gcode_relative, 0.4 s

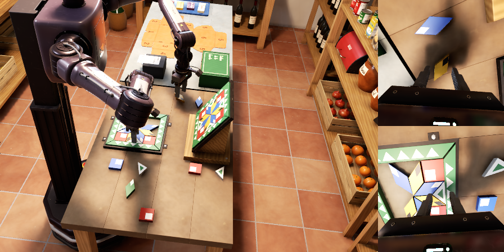R 270 -141 49, 0 0 -100, -8 -100 0, 40. L 452 187 43, 0 0 -100, -52 -85 0, 50. Base. Camera 421 -1185 1073, 5 74 -67, 100 0 7

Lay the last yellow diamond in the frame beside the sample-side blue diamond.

T1 G91 G1 X20.9 Y-89.1 Z6.0 A0.0 B0.0 C0.0 S64.5
T2 G91 G1 X0.0 Y-0.4 Z0.1
